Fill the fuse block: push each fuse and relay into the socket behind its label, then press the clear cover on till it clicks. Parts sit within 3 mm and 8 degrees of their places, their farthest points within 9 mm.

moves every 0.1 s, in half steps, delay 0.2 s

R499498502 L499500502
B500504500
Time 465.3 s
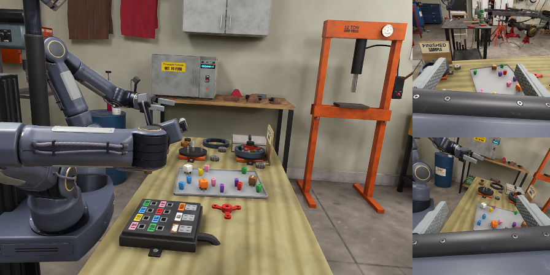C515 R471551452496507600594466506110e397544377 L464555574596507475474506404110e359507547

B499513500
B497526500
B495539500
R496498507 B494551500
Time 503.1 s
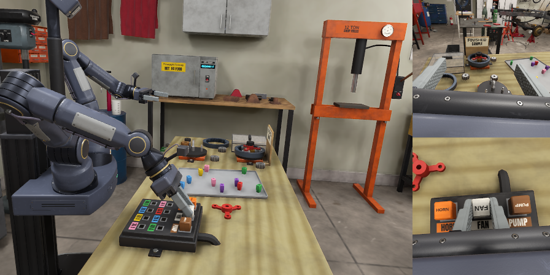C515 R493608447561579494492499400027e385533449 L450555639596507475474506404110e346507611

hold
hold
R500518500
R500510500
R500502500
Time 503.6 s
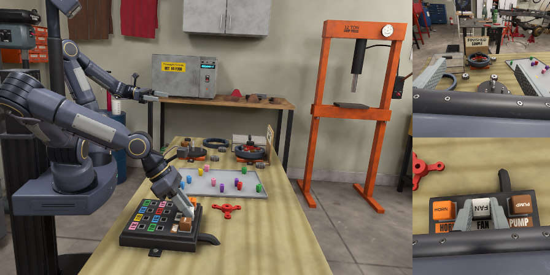C515 R493609447561579494492499400027e385533449 L450555638596507475474506404110e346507611

R500498500
R499496502
hold
hold
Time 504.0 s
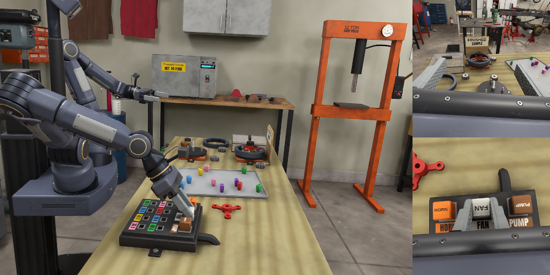C515 R493609447560580495492500400027e385533449 L450555638596507475474506404110e346507611

R499496502500500500510
R499496502500500500508
hold
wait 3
R498488499
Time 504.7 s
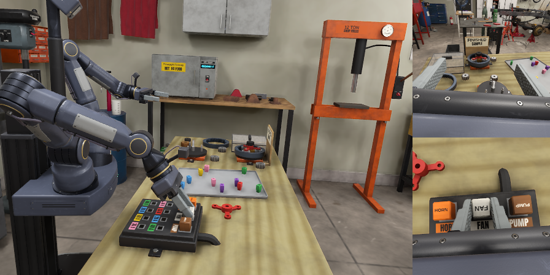C515 R493608447560580495492500400035e385533449 L450555638596507475474506404110e346507611

R499468502
R511450514500504500500
R530440538500512500500
R553448562500518500500
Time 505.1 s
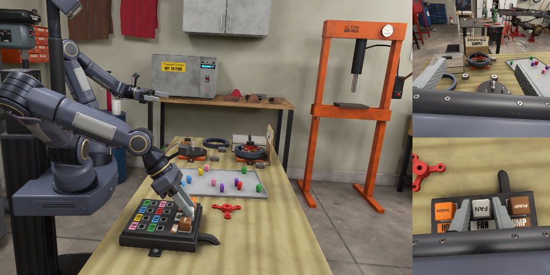C515 R493606447560580495492500400035e384532449 L450555638596507475474506404110e346507611

R565470576499522498500
R572492582499522498500
R574502587499524498500e597510518
R575508585501524498500
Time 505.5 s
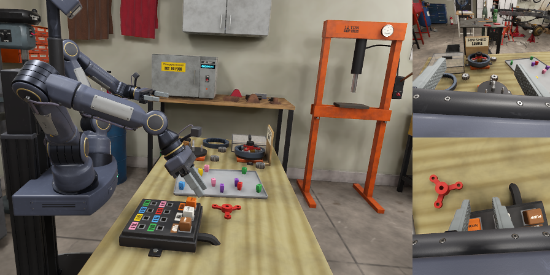C515 R503596458559580488481500402035e394525457 L450555638596507475474506404110e346507611

R576510587501524498500
R574510589499524498500
R574510589499524496500
R574512589499524496500
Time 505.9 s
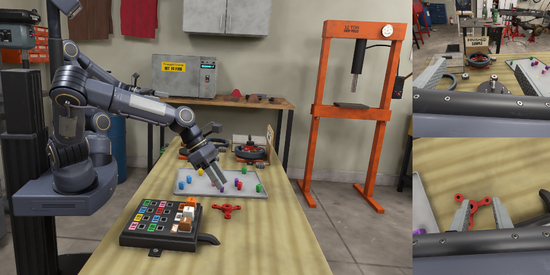C515 R518598474557579478465500406035e415529460 L450555638596507475474506404110e346507611

R572510586499522498500
R570510586499522498500
R572512588499522498500
R569518583499522498500
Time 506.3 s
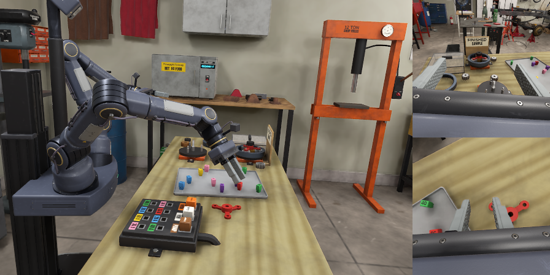C515 R533601492554578468450500414035e437537470 L451555638596507475474506404110e346507611

R566522580499522498500
R555526567499518498500
R535528544499512498500
R518524522501506498500
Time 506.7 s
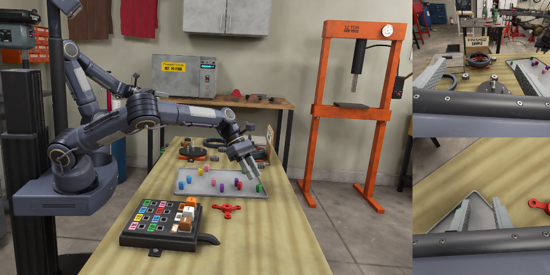C515 R548605509549577459436500423035e455548490 L451555638596507475474506404110e346507611

hold
R502500501
hold
R498498499500500500500
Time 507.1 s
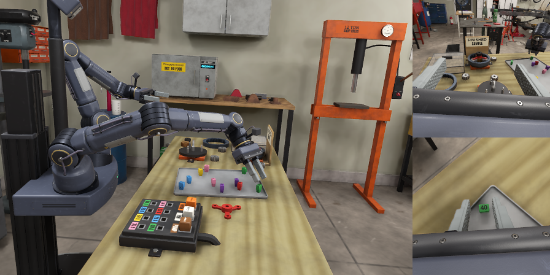C515 R553609515547577456432500427035e460554499 L451555638596507475474506404110e346507611

R497504497
R498516493500498500500
R498524491500496500500
R497528495
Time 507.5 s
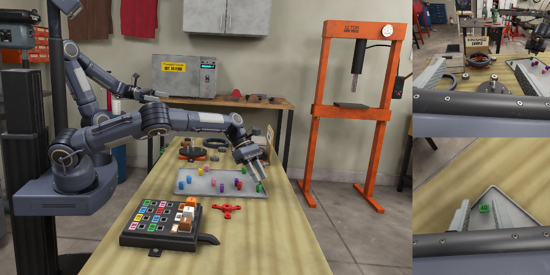C515 R553610515547577456432500427035e460554499 L451555638596507475474506404110e346507611

R498524499
R498518501
R498508499
R498502499
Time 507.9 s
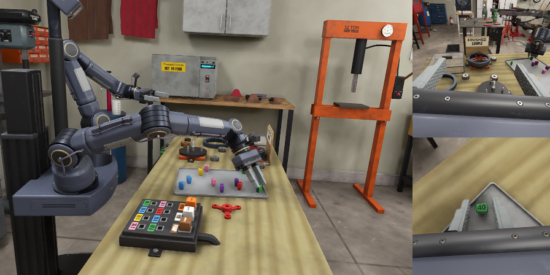C515 R553615514548577457433500426035e461556497 L451555638596507475474506404110e346507611

hold
hold
hold
hold
R498498499
hold
hold
R498498499500500500465
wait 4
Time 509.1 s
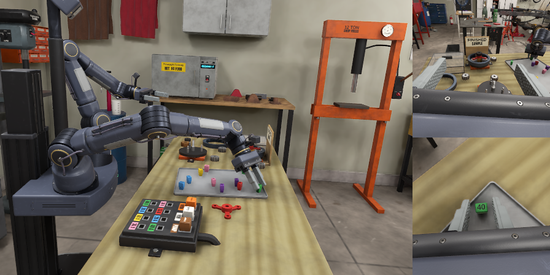C515 R553616514548577457433500426035e461556497 L451555638596507475474506404110e346507611

hold
hold
hold
R498486499
R498466499
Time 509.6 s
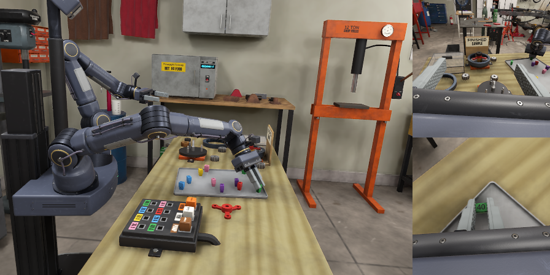C515 R553616514548577457433500426017e461556497 L451555638596507475474506404110e346507611

R486448485500498500500e483476478
R461444461500492500500
R440448436500488500500
R429462424500484500500
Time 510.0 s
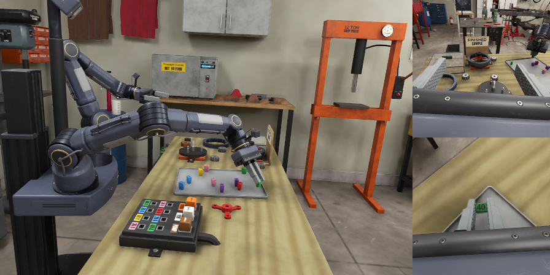C515 R552609512548577458434500425017e460554496 L451556639596507475474506404110e346507611

R422474418500482500500
R420484418500482500500
R419484415500482500500
R422486418499482502500
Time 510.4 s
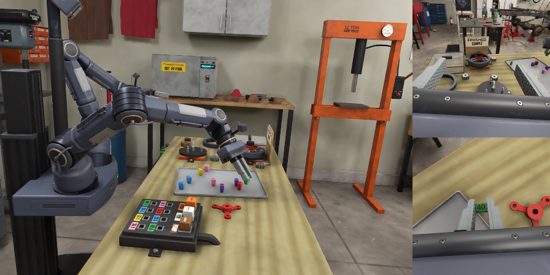C515 R537602497553576464443500418017e445541478 L451555638596507475474506404110e346507611

R419486415499482502500e392456449
R419486415500482500500
R420484418500482500500
R422484420500482500500
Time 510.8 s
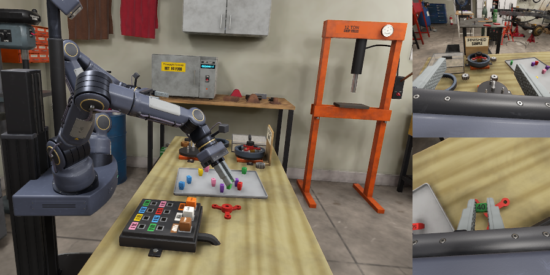C515 R521600480557576471455500411017e424531465 L451555638596507475474506404110e346507611

R420484418500482500500
R419486415500482500500
R427488424499482502500
R433490430499484502500
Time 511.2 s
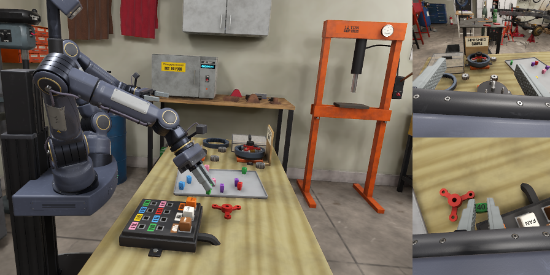C515 R505596463561576478467500406017e401521464 L450555638596507475474506404110e346507611

R436490433499486502500
R435496431500486500500
R431500425500484500500
R429516424500484500500
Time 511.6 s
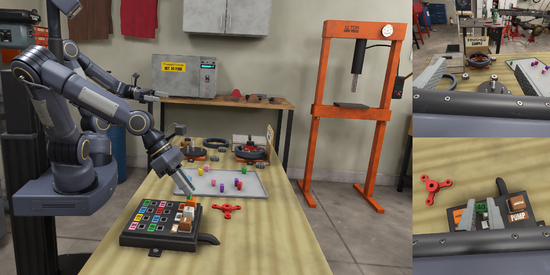C515 R492594449562577485477500403017e386517467 L450555638596507475474506404110e346507611

R431534429500484500500
R450550452500486500500
R473552473500490500500
R490538493
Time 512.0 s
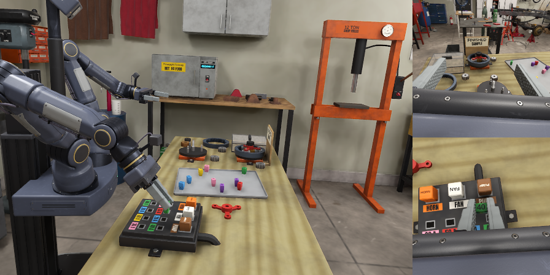C515 R478599434564576493488500401017e370527456 L450555638596507475474506404110e346507611

hold
hold
R499498502
hold
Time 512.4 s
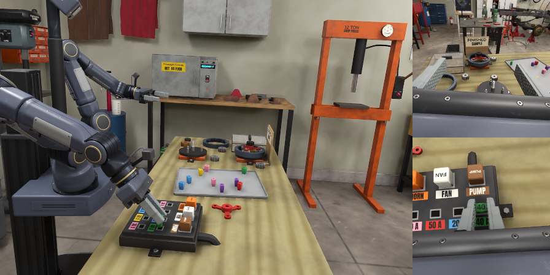C515 R476605432564576495491500400017e366533451 L450555638596507475474506404110e346507611

hold
hold
R501498502
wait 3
R500502500
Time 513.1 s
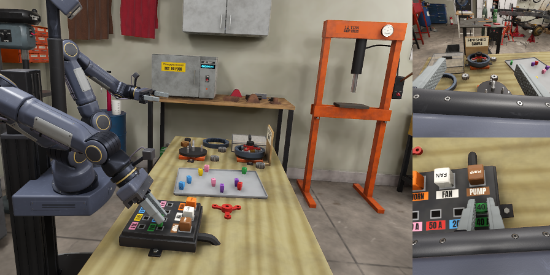C515 R476605432564576495491500400017e367533451 L450555638596507475474506404110e346507611

R500506500
R500510500
R499514502
R499516502
R499518502
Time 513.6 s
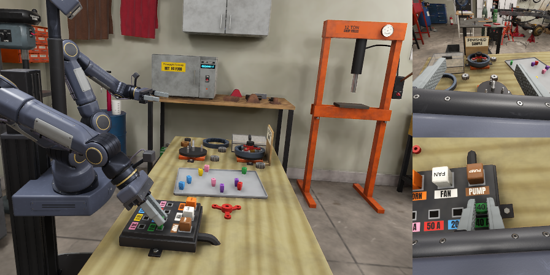C515 R476607432564576495491500400017e367534451 L450555638596507475474506404110e346507611

R500520500
R500520500
R500518500
hold
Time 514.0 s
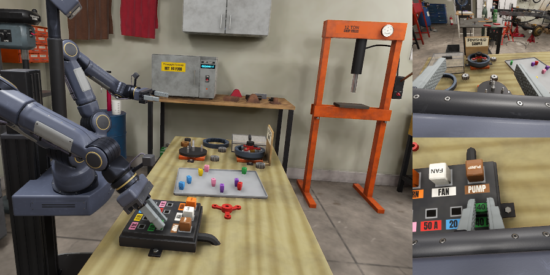C515 R476609432565576495491500400017e368534450 L450555638596507475474506404110e346507611

hold
R500508500
R499500502
R499498502
hold
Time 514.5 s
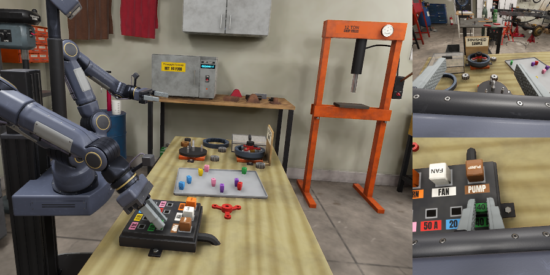C515 R476609432565576495491500400017e367535450 L450555638596507475474506404110e346507611

hold
R499496502500498500514
hold
hold
hold
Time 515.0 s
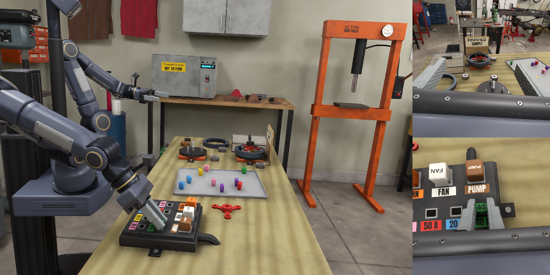C515 R476609432564577495492500400017e367535450 L450555638596507475474506404110e346507611

hold
hold
R500496500
R501480502
R501462511
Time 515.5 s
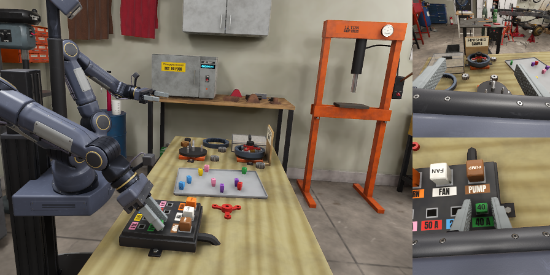C515 R476609432564576495492500400031e367535450 L450555638596507475474506404110e346507611

R505456545499494502500
R511464583499488502500
R516478609499484502500
R516492615499482502500e520476518
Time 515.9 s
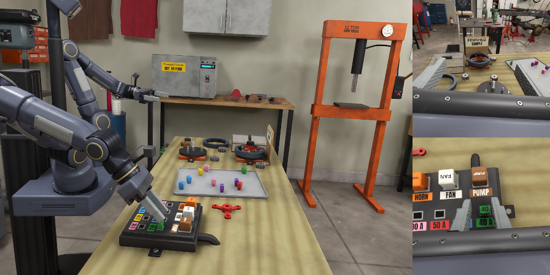C515 R476603435564577496493500400031e366532452 L450555638596507475474506404110e346507611

R518500620499480502500e527480514
R516504620501480502500
R516506622501482502500
R515504617499482502500
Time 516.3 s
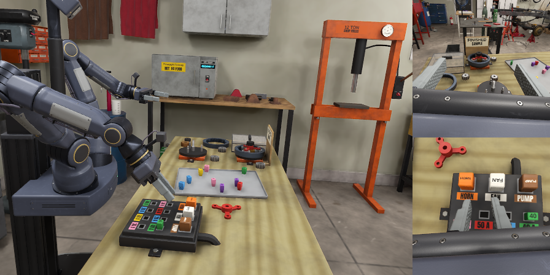C515 R480601458563578503505500400031e370526457 L450555638596507475474506404110e346507611

R516504620499480502500
R516504620499480502500e556470536
R517506618499482502500e560472537
R516504620499482504500e562484523
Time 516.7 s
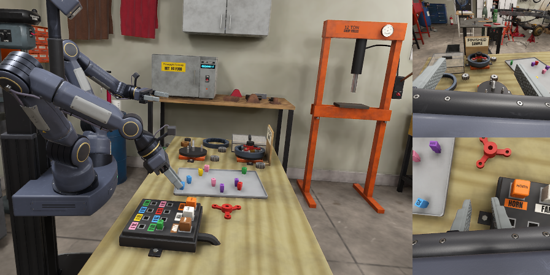C515 R483602479561579510517500401031e379520462 L450555638596507475474506404110e346507611

R515506617501480504500e566506497
R515508617501480502500e572516490
R514512613499480502500e579520492
R513516604499482502500e582522497
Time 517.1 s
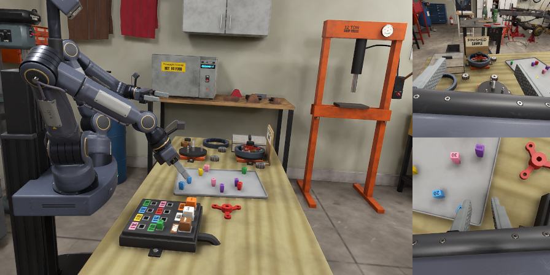C515 R487603506557580518531500405031e392517467 L450555638596507475474506404110e346507611

R511524583500486500500e575522501
R505526552e553518503
R501516525500496500500e529510502
Re510504501
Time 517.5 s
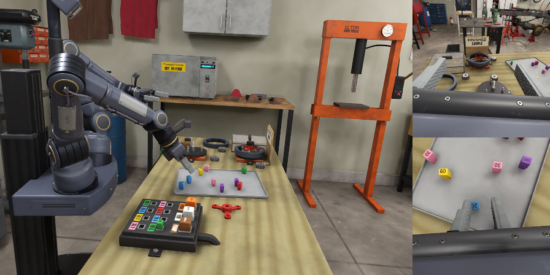C515 R490606525553581524541500409031e408521466 L450555638596507475474506404110e346507611

R498498499500500500500
hold
hold
hold
